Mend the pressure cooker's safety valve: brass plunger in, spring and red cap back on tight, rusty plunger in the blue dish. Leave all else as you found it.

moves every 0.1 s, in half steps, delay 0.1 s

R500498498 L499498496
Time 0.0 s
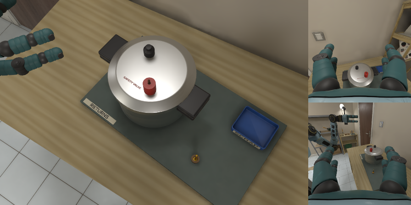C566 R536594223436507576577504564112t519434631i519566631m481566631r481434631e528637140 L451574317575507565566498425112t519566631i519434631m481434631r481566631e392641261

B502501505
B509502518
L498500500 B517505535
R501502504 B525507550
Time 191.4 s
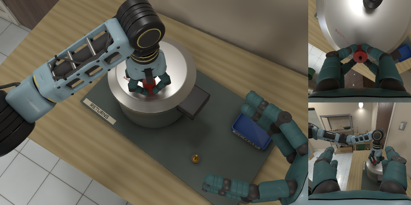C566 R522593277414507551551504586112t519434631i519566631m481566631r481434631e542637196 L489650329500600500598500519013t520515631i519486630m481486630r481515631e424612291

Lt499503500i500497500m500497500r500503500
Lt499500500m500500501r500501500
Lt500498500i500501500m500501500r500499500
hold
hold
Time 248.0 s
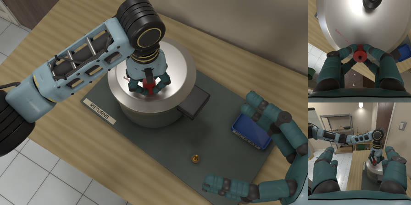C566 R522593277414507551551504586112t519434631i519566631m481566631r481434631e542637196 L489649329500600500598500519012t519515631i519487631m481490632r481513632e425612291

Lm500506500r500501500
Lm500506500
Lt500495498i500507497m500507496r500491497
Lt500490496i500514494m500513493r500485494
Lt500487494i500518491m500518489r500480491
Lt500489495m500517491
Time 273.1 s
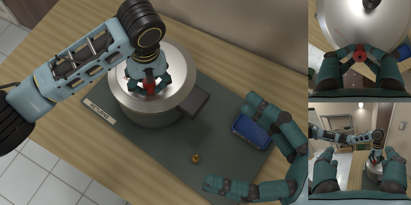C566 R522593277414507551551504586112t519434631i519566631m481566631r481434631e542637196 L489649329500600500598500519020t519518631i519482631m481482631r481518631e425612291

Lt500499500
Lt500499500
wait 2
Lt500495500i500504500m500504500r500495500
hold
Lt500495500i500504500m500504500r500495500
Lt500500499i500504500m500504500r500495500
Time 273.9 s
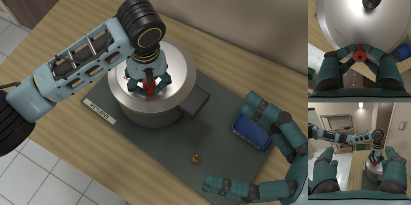C566 R522593277414507551551504586112t519434631i519566631m481566631r481434631e542637196 L489649329500600500598500519012t519514631i519485631m481485631r481514631e425612291

Lt500501499i500504500m500504500r500495500
Lt500501500i500504500m500504500r500495500
Li500499500m500504500r500500499
Lt500501500m500505500r500501499
Lm500505500
Lm500505500
Lm500506499
Lt500496499i500507498m500507497r500493498
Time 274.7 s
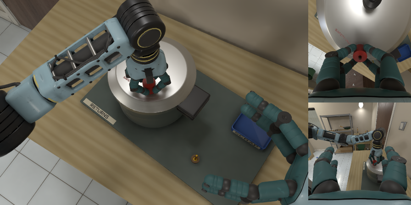C566 R522593277414507551551504586112t519434631i519566631m481566631r481434631e542637196 L489649329500600500598500519014t519516631i519486631m481491632r481513631e425612291

Lt500491497i500514495m500513494r500487495
Lt500488495i500518492m500517490r500482492
Lt500492497i500513494m500514492r500487494
Lt499492497i500514493m500515492r500486493
Li500514493m500516492r500485493
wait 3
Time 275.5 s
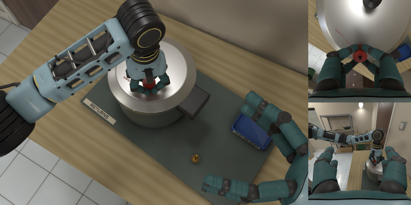C566 R522593277414507551551504586112t519434631i519566631m481566631r481434631e542637196 L489650329500600500598500519006t519512629i519490630m481493631r481509630e425612291

Lm500515492r500486493
Lt500496498i500509496m500509495r500491496
Lt500502500i500500499m500498498r500501499
Lt500506501i500493501m500490500r500508501
Lt499506502i500493501m500489501r500508501
Li500493501m500490501r500508501
Li500496501r500504501
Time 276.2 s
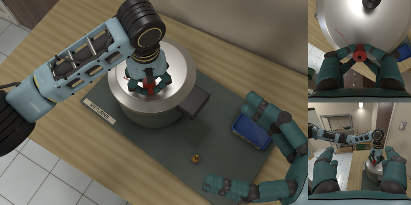C566 R522593277414507551551504586112t519434631i519566631m481566631r481434631e542637196 L489649329500600500598500519019t518518631i519483631m481483631r481517631e425612291

Li500499500m500499500r500501500
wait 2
Lt500494500i500505500m500505500r500495500
hold
Lt500494499m500505500
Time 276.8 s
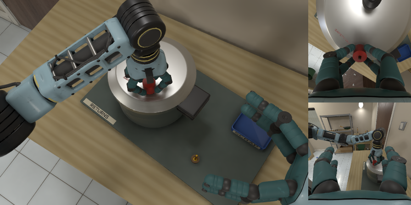C566 R522593277414507551551504586112t519434631i519566631m481566631r481434631e542637196 L489649329500600500598500519014t518515632i519485631m481484631r481515631e425612291

Lt500500499i500505500m500505500r500495500
Li500505500m500505500r500495500
Li500501500m500505500r500495500
Li500499500m500505500r500501500
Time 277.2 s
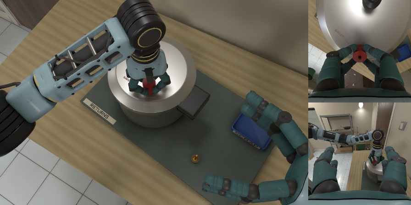C566 R522593277414507551551504586112t519434631i519566631m481566631r481434631e542637196 L489649329500600500598500519012t518515631i519487632m481489631r481512632e425612291

Lm500506499r500501499
Lm500506499
Lt500498499i500506498m500505498r500493498
Lt500493497i500513495m500511495r500486495
Lt500489496i500518492m500517491r500481492
Lt500489496i500517492m500518491r500482492
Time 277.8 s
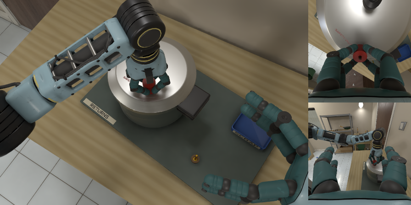C566 R522593277414507551551504586112t519434631i519566631m481566631r481434631e542637196 L489650329500600500598500519007t519513630i519489631m481492631r481510630e425612291

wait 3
Lm500516491
Lt500496498i500511495m500510494r500490495
Lt500502501i500500499m500498499r500500499
Lt499506501i500493500m500490500r500508500
Lt499506502i500493501m500490501r500509501
Lt499506501i500493501m500490501r500509501
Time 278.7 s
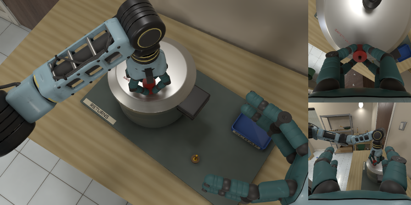C566 R522593277414507551551504586112t519434631i519566631m481566631r481434631e542637196 L489649329500600500598500519015t519516631i519485631m481486631r481515631e425612291

Lt500502500m500495500r500504500
Li500499500m500499500r500501500
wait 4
Lt500496500i500505500m500505500r500495500
hold
Lt500496500i500505500m500505500r500495500
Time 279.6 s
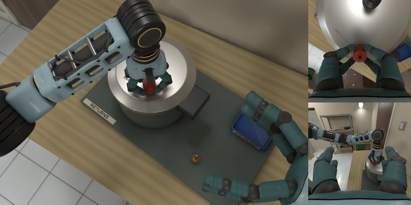C566 R522593277414507551551504586112t519434631i519566631m481566631r481434631e542637196 L489649329500600500598500519015t518516631i519485631m481485631r481515631e425612291

Li500505500m500505500r500495500
Lt500501500i500506500m500505500r500495500
Li500501500m500505500r500495500
Lm500506500r500501500
Li500499499m500506499
Lt500499500i500504499m500503499r500496499
Lt500495498i500511496m500508496r500488496
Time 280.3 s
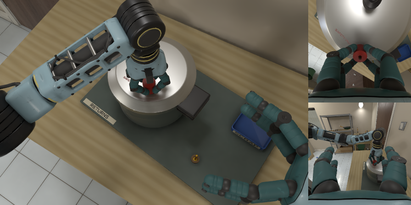C566 R522593277414507551551504586112t519434631i519566631m481566631r481434631e542637196 L489649329500600500598500519013t519516631i519487631m481491632r481513632e425612291

Lt500490496i500517493m500514492r500482492
Lt500489495i500519491m500518490r500481491
Lt500492497i500516493m500515493r500485493
Lt500495498i500513494m500512494r500487494
Lt500494498i500515493m500514493r500485493
Lt499495498i500513494m500512494r500487494
Lt499494498i500515493m500514493r500485493
Lt499493497i500516492m500515492r500483492
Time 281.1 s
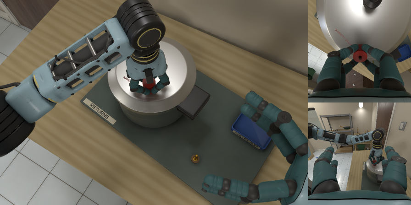C566 R522593277414507551551504586112t519434631i519566631m481566631r481434631e542637196 L489650329500600500598500519005t519511629i519490631m481493630r481509631e425612291

Lt500492497i500517492m500516492
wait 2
Lt499494498i500515493m500514493r500485493
Lt499499500i500506497m500504497r500494497
Lt499505501i500496500m500493500r500505500
Lt500506501i500492500m500490500r500508500
Lt500506501i500492500m500490500r500509500
Lt500504501i500493500m500491501r500508500
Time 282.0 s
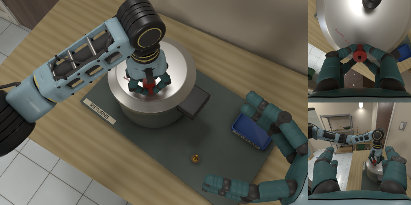C566 R522593277414507551551504586112t519434631i519566631m481566631r481434631e542637196 L489649329500600500598500519017t519517630i519484631m481484630r481516631e425612291

Lt500501500i500497500m500497500r500503500
Li500499500
Lt500499500i500501500m500501500r500499500
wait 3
Lt500496500i500504500m500504500r500496500
hold
Lt500495500i500504500m500504500r500496500
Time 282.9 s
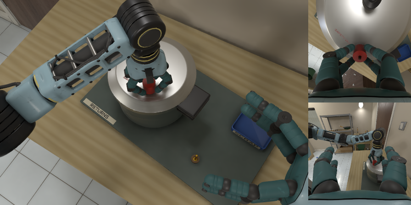C566 R522593277414507551551504586112t519434631i519566631m481566631r481434631e542637196 L489649329500600500598500519016t519516631i519483631m481483631r481517631e425612291

Lt500495500i500505500m500504500r500496500
Lt500495500m500504500r500496500
Lt500495500i500500501m500504500r500496500
Lt500494500i500499500m500504500r500501500
Lt500493499m500505500r500501500
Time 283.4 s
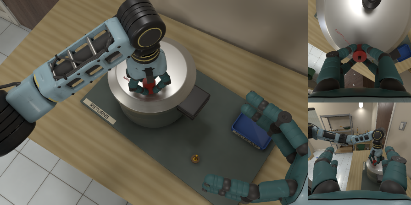C566 R522593277414507551551504586112t519434631i519566631m481566631r481434631e542637196 L489649330500600500598500519009t519511632i519486632m481488631r481513631e425612291

Lm500505500
L496500498t499494499m500506500
Lm500507499
Lt499492497i500508497m500509496r500493498
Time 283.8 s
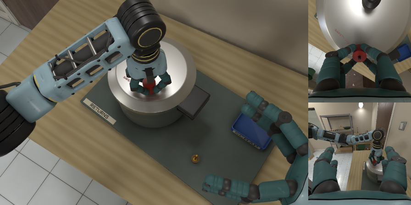C566 R522593277414507551551504586112t519434631i519566631m481566631r481434631e542637195 L489649330500600500598500519007t520509633i519485631m481490633r481513631e425612291

Lt499487494i500516494m500516492r500485494
Lt499484492i500520491m500520489r500481491
Li500518492r500483492
Lt499489495i500512495m500513493r500489495
Lm500513494
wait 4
L496500498
hold
hold
Lm500514493r500488495
Lt499489495i500513495m500515493
Lt499494496i500508496m500509495r500492496
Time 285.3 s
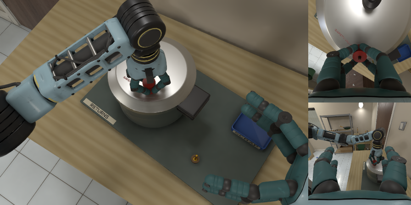C566 R522593277414507551551504586112t519434631i519566631m481566631r481434631e542637196 L489649329500600500598500519001t520507632i519489630m481492631r481510630e425612291

Lt499504498i500500499m500498498r500501499
Lt499510500i500494501m500491500r500507501
L496500498t499510500i500493501m500490500r500508501
Lt499509501i500492501m500490501r500507501
Lt499506500i500496500m500495500
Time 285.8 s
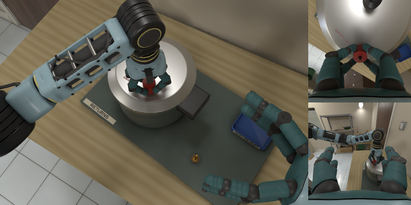C566 R522593277414507551551504586112t519434631i519566631m481566631r481434631e542637196 L489650329500600500598500519016t520516631i519484631m481484631r481516631e425612291

Lt499501500i500499500m500499500r500501500
hold
Lt500498500
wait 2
Lt500495500i500505500m500504500r500495500
hold
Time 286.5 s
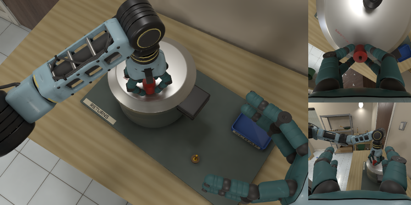C566 R522593277414507551551504586112t519434631i519566631m481566631r481434631e542637196 L489650329500600500598500519020t519518631i519482631m481482631r481518631e425612291

Lt500495500i500505500m500504500r500495500
Lt500501500i500505500m500504500r500495500
Lt500501500i500505500m500504500r500495500
Li500501500m500504500r500499500
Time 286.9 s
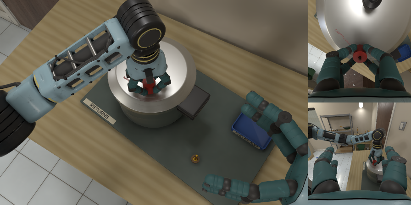C566 R522593277414507551551504586112t519434631i519566631m481566631r481434631e542637196 L489650329500600500598500519011t519516631i519488631m481487631r481513632e425612291

Li500499500m500505500r500501500
Lm500505500
Lm500505500
Lm500506500
Lt500497499i500505498m500504498r500495498
Lt500492497i500512495m500510495r500488495
Lt500488495i500517492m500516491r500482492
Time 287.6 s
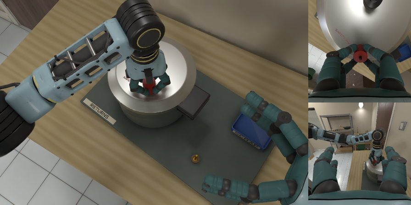C566 R522593277414507551551504586112t519434631i519566631m481566631r481434631e542637196 L489650329500600500598500519009t519514631i519489631m481492631r481512631e425612291

Lt500488495i500517492m500517491r500482492
Lt499494498i500511496m500511495r500489496
Lt499495498
Lm500511495
Lr500489495
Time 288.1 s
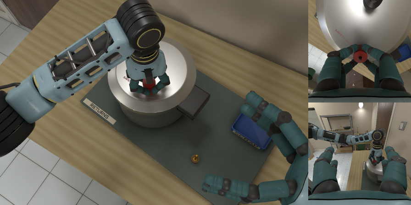C566 R522593277414507551551504586112t519434631i519566631m481566631r481434631e542637196 L489650329500600500598500519005t519512630i519490631m481493631r481511630e425612291

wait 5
L500496498
hold
hold
Lt499494497i500512494m500513493r500487494
Lt499492497i500514493m500515492r500486493
Lt499491496i500516492m500516491r500484492
hold
hold
Lt499493497i500513493m500513493r500486494
Lt499499499i500505497m500504497r500495497
Lt500505501i500495500m500493500r500504500
Lt500507502i500492501m500490501r500508501
Li500492501m500490501r500508501
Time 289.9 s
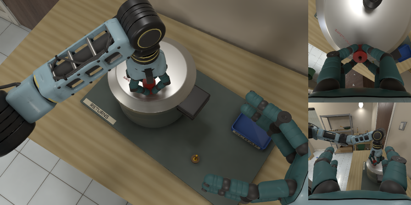C566 R522593277414507551551504586112t519434631i519566631m481566631r481434631e542637196 L489650329500600500598500519010t519514630i519488630m481489630r481512630e425612291

Lt499504501i500493501m500491501r500506501
L496500498t500501500i500497500m500496500r500502500
Li500499500m500500499
Li500501500m500502500
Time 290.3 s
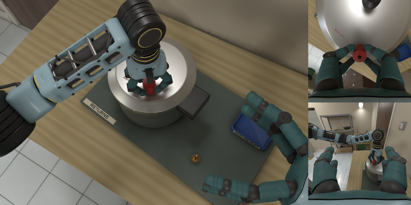C566 R522593277414507551551504586112t519434631i519566631m481566631r481434631e542637195 L489650329500600500598500519021t519518631i519481631m481481631r481518631e425612291

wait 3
Lt500495500i500505500m500506500r500496500
hold
Lt500495500i500505500m500506500r500496501
Lt500499500i500505500m500506500r500496500
